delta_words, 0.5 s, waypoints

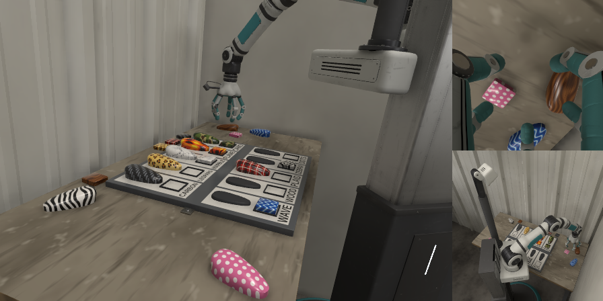R 26 255 1285, 0 100 0, 71 1 70, 89, tips 0 -53 146, 49 -16 146, 31 43 147, -31 42 146, -50 -16 146. Base. Camera 330, 3 31 95, 100 -9 0

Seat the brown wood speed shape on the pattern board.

R right 23 down 24 away 63 cw 10 close 1t500500500i500500500m500500500r501500500l500500500 B499500500
